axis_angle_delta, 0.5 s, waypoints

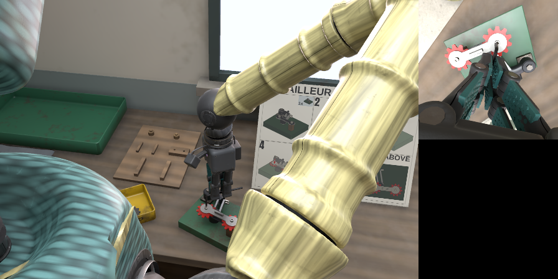R 583 -155 130, -4 -4 -100, 90 43 -5, 3. Camera -182 -251 897, 77 12 -62, 15 -99 -1

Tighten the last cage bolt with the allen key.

position: -0.7 -0.7 1.0; rotation: 0.04 0.06 1.00 38.7; gripper: 0.0
